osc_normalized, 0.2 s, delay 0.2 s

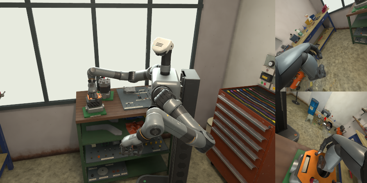R 593 -286 148, -4 -7 -100, -13 99 -6, 3, tips 17 31 108, 25 58 110, 6 44 70, -13 42 61. L 220 510 284, 0 0 -100, -98 19 0, 10, tips 18 -28 107, 26 -65 109, 6 -44 75, -13 -40 67. Camera 156 1247 957, 5 -90 -43, -100 -6 2

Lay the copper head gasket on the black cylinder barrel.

[0.000, -0.001, -0.014, 0.007, 0.004, 0.006, 1.00, 0.000, 0.000, 0.000, 0.000, 0.000, 0.000, 0.000, 0.000, 0.000, 0.000, 0.000, 0.000, 0.000, 0.000, 0.000, 0.000, 0.000, 0.000, 0.79, 0.000, 0.000, 0.000, 0.000, 0.000, 0.000, 0.000, 0.000, 0.000, 0.000, 0.000, 0.000]
